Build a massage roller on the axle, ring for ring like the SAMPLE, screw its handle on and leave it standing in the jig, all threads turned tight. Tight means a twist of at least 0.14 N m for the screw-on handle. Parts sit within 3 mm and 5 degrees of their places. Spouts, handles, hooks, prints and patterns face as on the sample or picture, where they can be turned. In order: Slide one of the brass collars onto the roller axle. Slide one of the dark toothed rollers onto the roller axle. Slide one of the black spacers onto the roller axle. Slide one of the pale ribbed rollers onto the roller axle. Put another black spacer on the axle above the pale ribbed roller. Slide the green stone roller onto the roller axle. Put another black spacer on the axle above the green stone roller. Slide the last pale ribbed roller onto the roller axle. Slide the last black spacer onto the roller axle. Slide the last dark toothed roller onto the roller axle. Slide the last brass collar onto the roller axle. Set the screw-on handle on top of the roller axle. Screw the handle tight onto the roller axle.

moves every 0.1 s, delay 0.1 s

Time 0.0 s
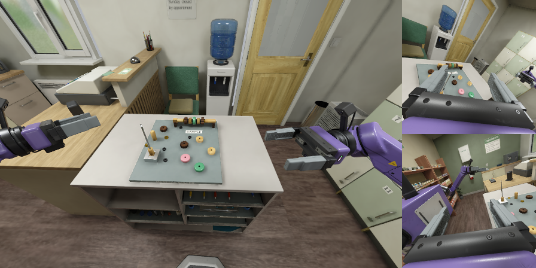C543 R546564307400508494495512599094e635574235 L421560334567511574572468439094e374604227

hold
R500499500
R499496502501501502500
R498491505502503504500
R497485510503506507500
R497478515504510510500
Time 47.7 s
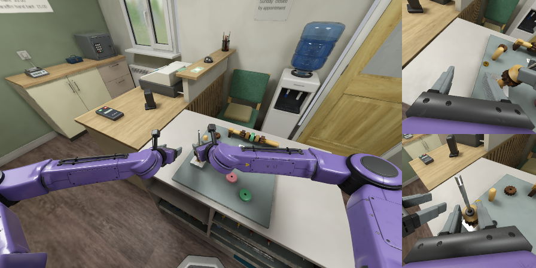C543 R497613356461554575589501546036e600575294 L468621357519557580597500477066e381573282

hold
R504500494
R510497483
R518497478
R524499480500501499500
R532505492 L509501495500503501500
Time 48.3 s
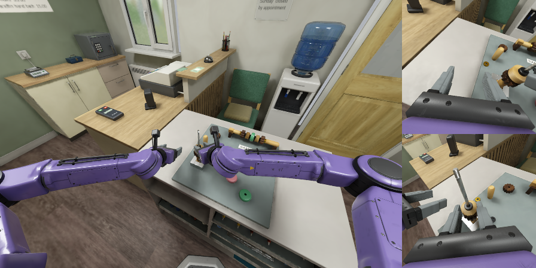C543 R500613351461554574589501546035e603574292 L468621357519557580597499477066e381573282

R541512505499502499500e530508476 L523504487500507501500
R549518515499503500500e531512471 L540507478500512500500
R555521519499503500500e530512469 L553508471500514500500
R557521519499503500500e528508468 L560509466500516500500
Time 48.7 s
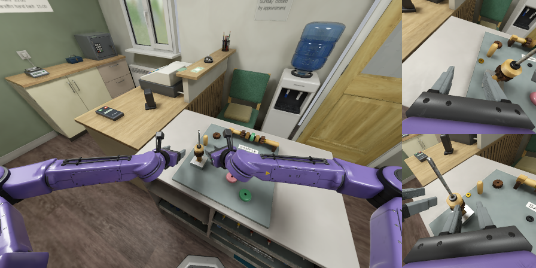C543 R513616351463555575590500544035e613576284 L474622354524558578595500470066e383574285

R556522518499503499500e525508469 L562509463500516500500
R555522519499503499500 L562509463500516500500
R555523520499503499500 L563509463500517500500
R555522520499503500500 L563510463500517500500
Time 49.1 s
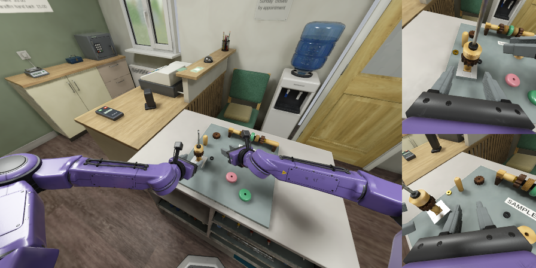C543 R532623358466556576591500541035e622579274 L495625342539557572588500453066e392574295

R554521520499503500500 L563510463500517499500
R546522518499503500500 L563510463500517499500
R533523517499503500500 L563509463500517499500
R519520513 L562509463500517500500
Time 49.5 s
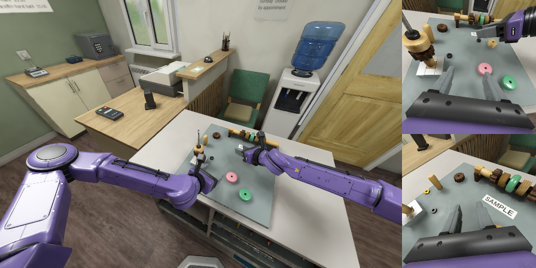C543 R551631365469557576593501538035e626580266 L517629329552557563577500436066e408577305

L561509463500516500500
L556512468500515500500
L547515476500515500500
R500500499 L532515486500512500500
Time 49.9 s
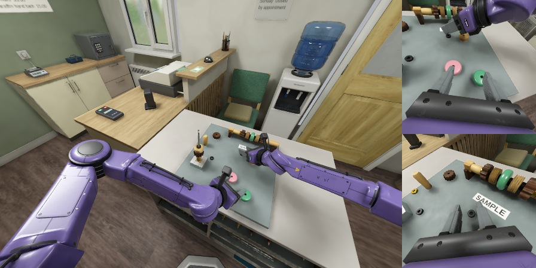C543 R556636368470557576593501536035e626581266 L539632317563557552563500422066e426580311

L516510494
hold
hold
hold
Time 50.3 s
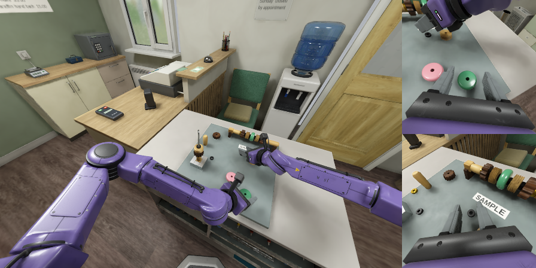C543 R556636368470557576593501536035e626581266 L547636313568558545555501416066e432583311

hold
L504509503
L508516505
L508520505
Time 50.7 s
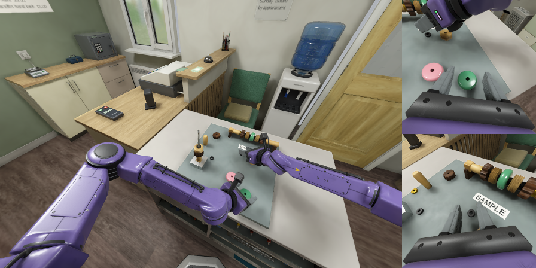C543 R556636368470557576593501536035e626581266 L547637313568557545555500416066e432584311

L505517503
L501511501
hold
hold
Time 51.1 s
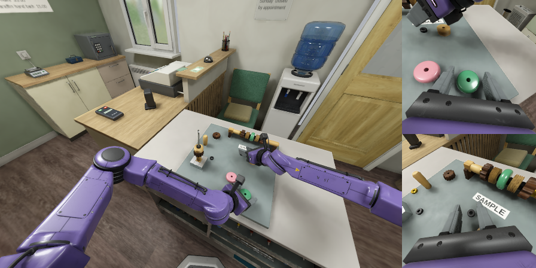C543 R556636368470557576593501536035e626581266 L549643315568558545555500416066e434588311

L500500500500500500460
L500500501500500500460
L500500501500500500460
L500500501500500500490
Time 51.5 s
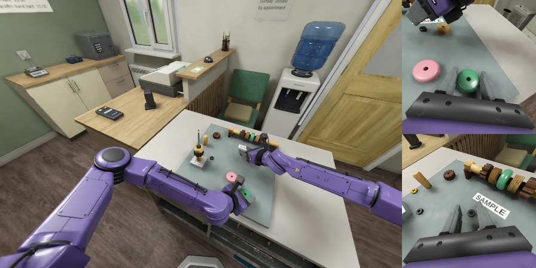C543 R556636368470557576593501536035e626581266 L549643315568558545555500416051e434588311

L500500500500500500490
L500500500500500500490
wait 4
L498485502500499500500
L496469504500498500500
L489454510500497499500
L482449516500496500500
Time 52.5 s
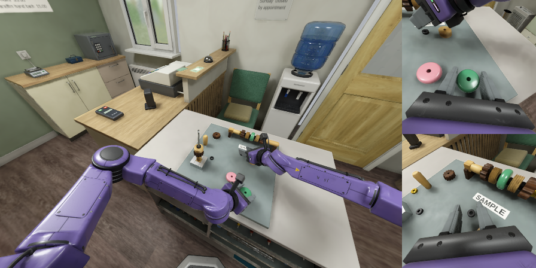C543 R556636368470557576593501536035e626581266 L549639315568558546556500417051e433585311

L475448522500496500500
L470450526500496500500
L468452529500495500500
L467453530500495500500
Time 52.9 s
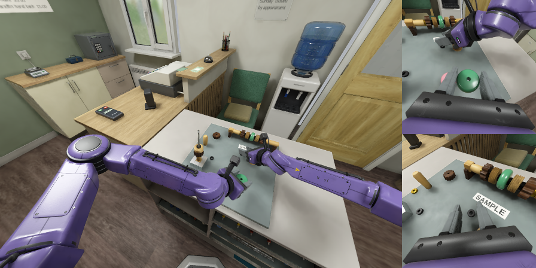C543 R556636368470557576593501536035e626581266 L541622322566558549559500419051e424573310

L467453530500495500500
L468453530500495500500e467481485
L469452530500495500500e469481484
L469452530500495500500e473483484
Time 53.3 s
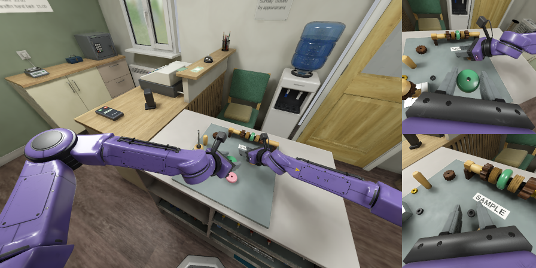C543 R556636368470557576593501536035e626581266 L530605332563558552564500423051e412565306

L467454531501495500500e475484483
L465458532501495500500
L459466534500494500500
L456475535500494500500
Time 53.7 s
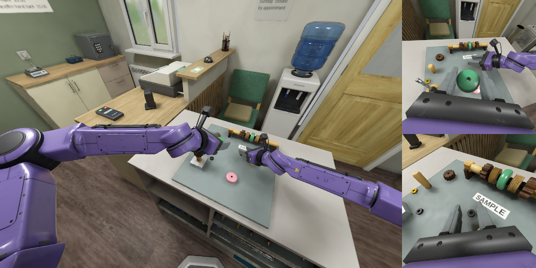C543 R556637368470557576593501536035e626582266 L518590343560558556568500427051e402560300

L456487532500494500500
L462496528500495500500
L474504519500496500500
L487508510
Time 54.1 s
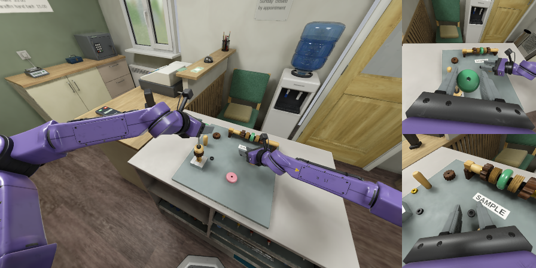C543 R556637368470557576593501536035e626582266 L504584354556558560573500432051e394559294

L496508503
hold
hold
hold
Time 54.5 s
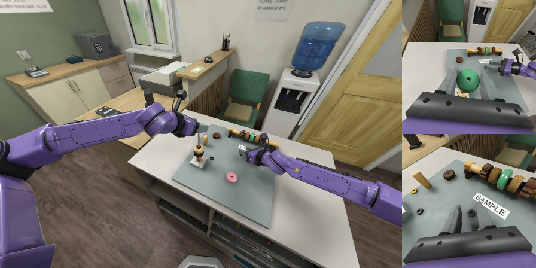C543 R556637368470557576593501536035e626582266 L500586357555558561574500433051e392561293

L500500500
L500502500
L500505500
L500509500
L499517499
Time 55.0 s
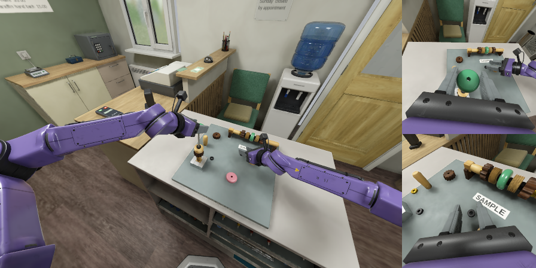C543 R556637368470557576593501536035e626582266 L500587357555558561574500433051e392561293

L499526499
L499537499
L500543500
L500543500
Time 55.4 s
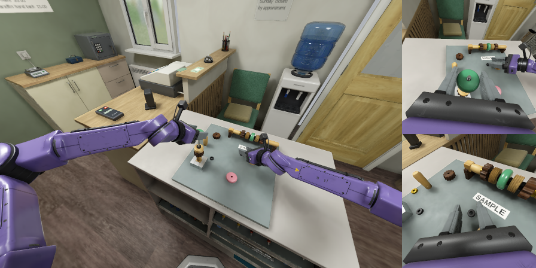C543 R556637368470557576593501536035e626582266 L500597357554558561574500433051e392564293

L500537499
L500527499
L500519499
hold
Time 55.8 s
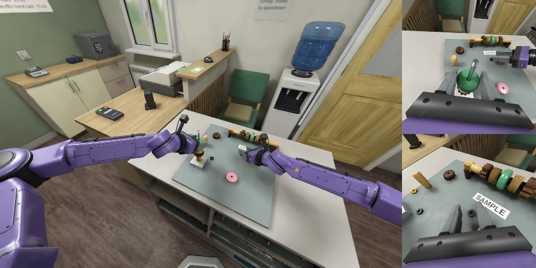C543 R556637368470557576593501536035e626582266 L500609357555558561574500433051e392570294

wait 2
L500500499
hold
R500501501 L500500500500500500515
R499508504
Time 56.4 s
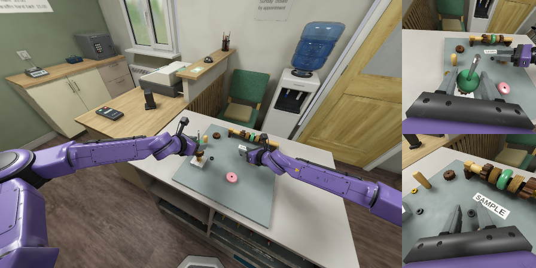C543 R556637368470557576593501536035e626582266 L500611357555558561574500433051e392571294

R498516508
R497520508
R498517505
R499511501
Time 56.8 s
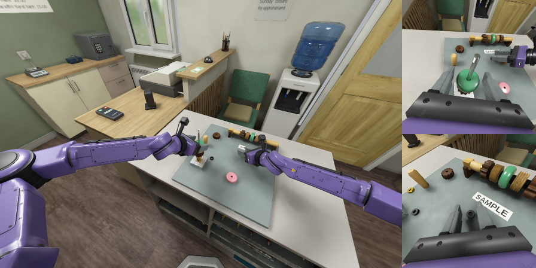C543 R555641370470557576593501536035e625583269 L500611357555558561574500433066e392571294

L500500499
hold
R500500500500500499464
hold
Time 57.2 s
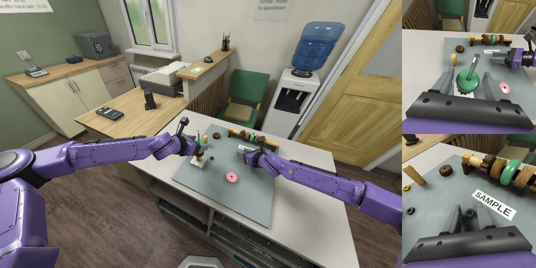C543 R555644371470557576593501536035e624585269 L500611357555558561574500433066e392571294

hold
hold
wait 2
R497483500500499500500 L490497489
R493466499500497500500 L480494479
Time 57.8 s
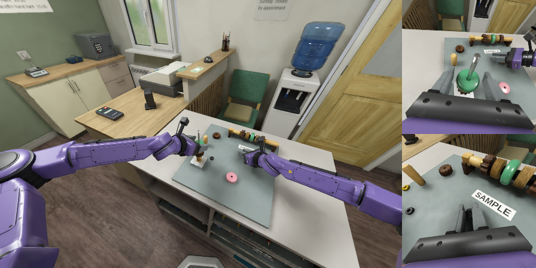C543 R555644371470558576593500536019e624585269 L500611357555558561574500433066e392571294

R484451496500495500500e503481498 L472491471500501500500
R473445492500494500500 L469491472500502500500
R464445490500493500500 L471494487500504500500
R458448490500492500500 L473498506500505500500
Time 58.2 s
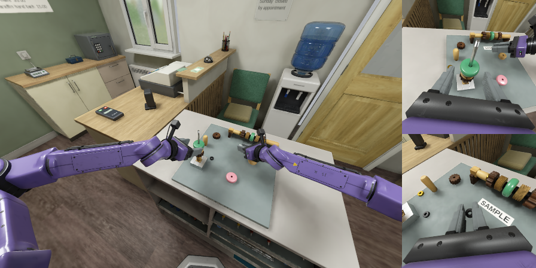C543 R551630370467558575591500540019e625579269 L492609349555558561574500433066e384571286

R455451489500491500500 L474502528500507500500
R454451489500491500500 L475506542500507500500
R453451487500491501500 L482512547500508499500e506506508
R453451486500491501500 L493520544500509499473
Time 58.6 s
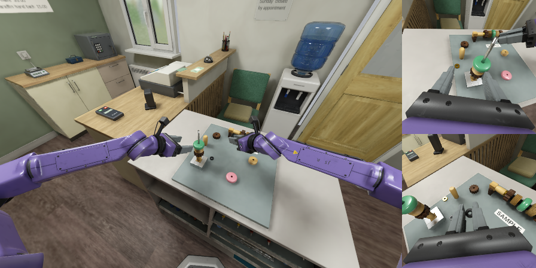C543 R536612366460558571587500549019e622571273 L483609355559558556569500427066e379571280

R453453485500491500500 L507532539500510500500
R453453485500491500500 L518540535500511500500
R449458486500491500500 L526546532500512500500
R446463488500491500500 L528547529500512500500
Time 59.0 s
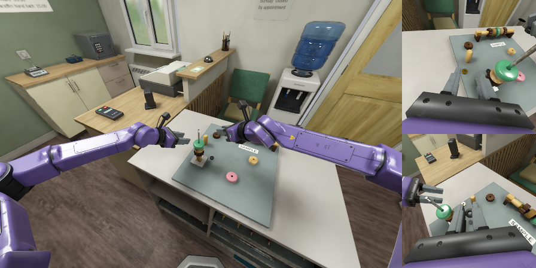C543 R519594361452557567581500558019e616563279 L483617370566558549560500420039e385574288

R447474491500492500500 L526544523501511500500
R453485492500492500500 L521538516501510500500
R467497494 L514524509
R482504496 L508511503500503500500
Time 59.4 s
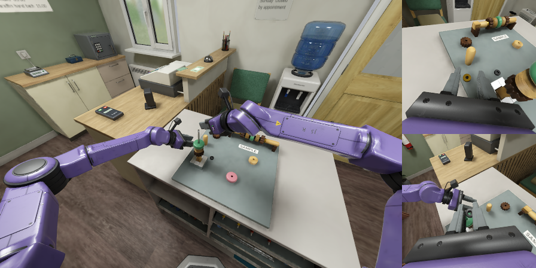C543 R501584357446558561575500566019e606557286 L492633378572557539548500412039e396583297

R494506498
L501501499
hold
hold
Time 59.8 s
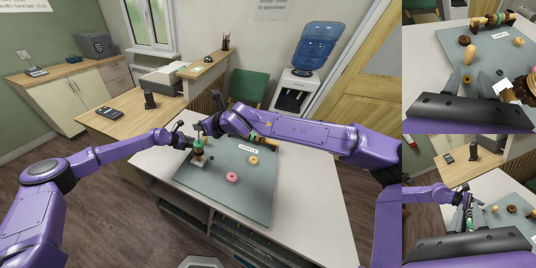C543 R496585356445558560574500568019e603557289 L494636380573557537546500411039e398586299

hold
R500502500
R501503499
R501506499
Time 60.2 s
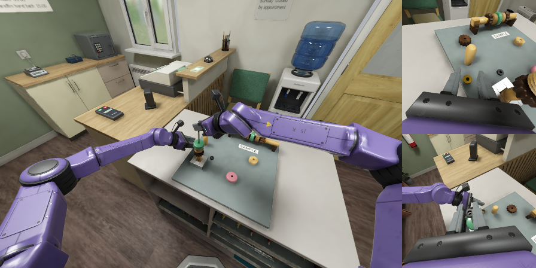C543 R497586356445558560574500568019e604557289 L494636379573557537546500411039e398586299

R501510500
R500520500
R500532500
R500540500
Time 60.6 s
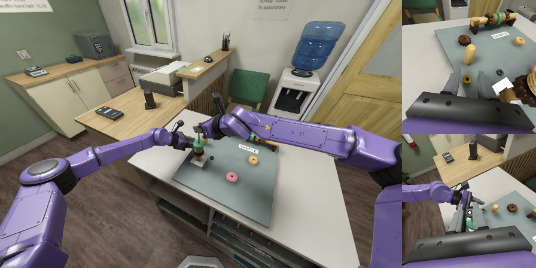C543 R497589356445558560574500568019e604558289 L494636379573557537546500411039e398586299

R500542500
R500534499
R500524499
R500513499
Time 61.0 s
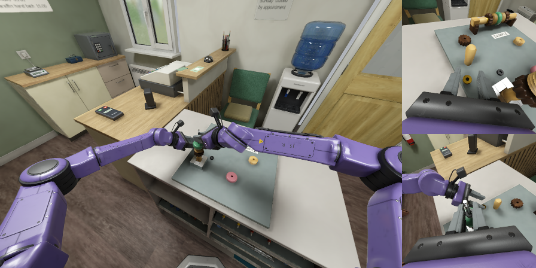C543 R497603356444558560574500568019e604564290 L494636379573558537546500411039e398586298

hold
hold
hold
R500501500500500500516
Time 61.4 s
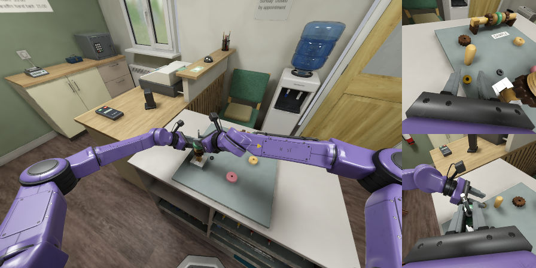C543 R497606356444557560574500568019e604566291 L494636379573557537546500411039e398586299

hold
hold
hold
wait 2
R502501499
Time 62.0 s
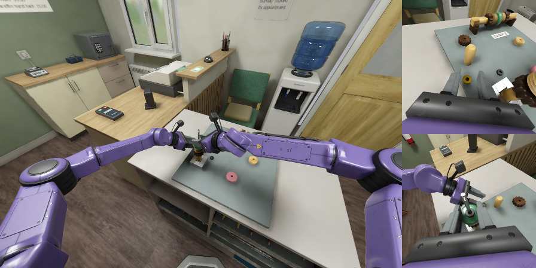C543 R497606356444557560574500568035e604566291 L494636379573557537546500411039e398586299

R510499490499501500500
R520497482499503500500
R533500481499508500500e527503479
R542505486500512500521
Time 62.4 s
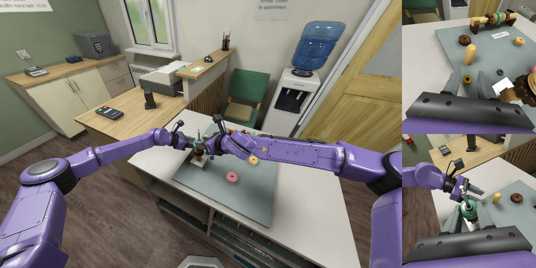C543 R501605352446558561575501566035e607566288 L494636379573557537546500411039e399586298

R551515494499516500500
R556522502499518499500
R560526506498519499500
R561526506499520499500
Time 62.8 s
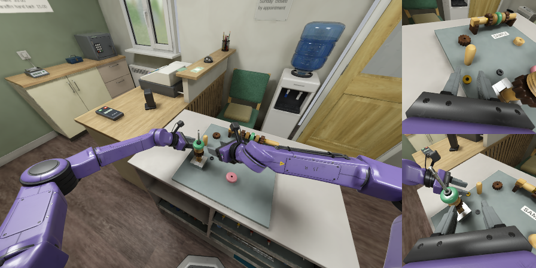C543 R518611351458558570586501551056e617569280 L494636379573557537546500411039e398586299

R562527506499520499500
R562527506499520499500
R561528507499520499500
R561528507499519500500
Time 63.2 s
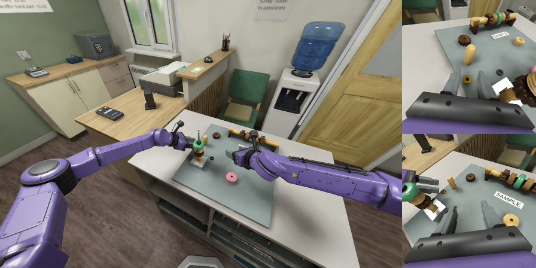C543 R540621353476559577596501529056e624573270 L494636379573557537546500411039e398586299

R560528507499519500500
R558528507499519499500
R547528508499518499500
R533527509499516499500
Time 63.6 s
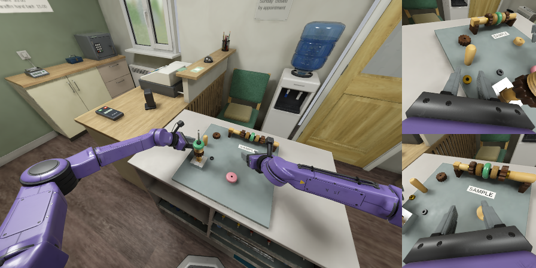C543 R560630356494560579600501507056e628576263 L494636379573557537546500411039e398586299

R518518507
hold
R502502501500502500500
hold
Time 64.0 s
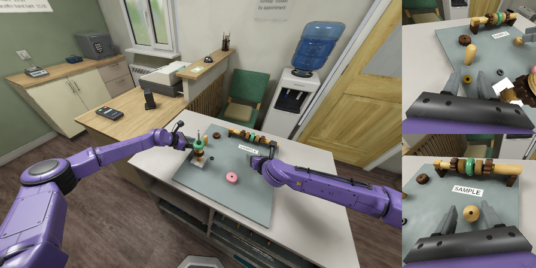C543 R567636357503561579600500496056e628578263 L494637379573557537546500411039e398586298

hold
R501508504e499505502
R501516507e497509505
R501520507
